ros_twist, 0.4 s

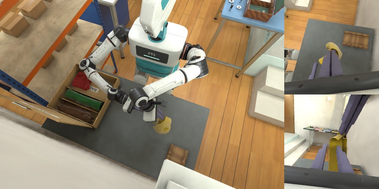R 456 126 1091, 3 100 -3, 100 -3 0, 30. L 491 176 1146, -11 42 -90, 96 29 2, 2. Base. Camera 752 183 1983, -37 -16 -91, -35 94 -2

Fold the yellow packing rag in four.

right_twist: {linear: {x: 0.003, y: 0.056, z: 0.000}, angular: {x: 0.00, y: 0.00, z: 0.00}}
right_gripper: {position: 0.030}
left_twist: {linear: {x: 0.000, y: 0.000, z: 0.000}, angular: {x: 0.00, y: 0.00, z: 0.00}}
left_gripper: {position: 0.000}
cmd_vel: {linear: {x: 0.000, y: 0.000}, angular: {z: 0.000}}
